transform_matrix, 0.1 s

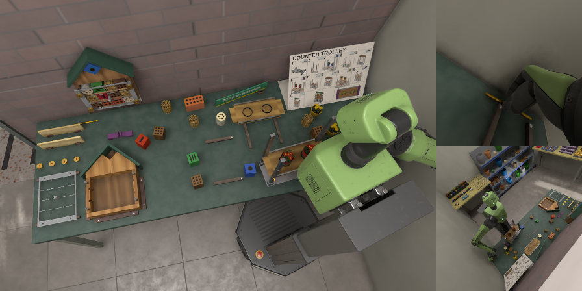R 134 -565 36, 0 -16 -99, -20 -97 16, 5, tips 15 32 124, 16 61 125, 7 43 69, -9 38 64. Base. Camera -42 430 1381, 35 -16 -92, -43 -90 -1
matrix: 0.979 -0.204 -0.001 0.134 -0.201 -0.967 -0.158 -0.565 0.031 0.155 -0.987 0.036; gripper: 0.005; thumb: 0.015 0.032 0.124; index: 0.016 0.061 0.125; middle: 0.007 0.043 0.069; ring: -0.009 0.038 0.064
base: 0.000 0.000 0.000

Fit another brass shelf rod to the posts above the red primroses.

matrix: 0.984 -0.170 -0.043 0.156 -0.175 -0.969 -0.175 -0.571 -0.012 0.179 -0.984 0.037; gripper: 0.006; index: 0.016 0.062 0.125; middle: 0.007 0.045 0.072; ring: -0.010 0.039 0.065
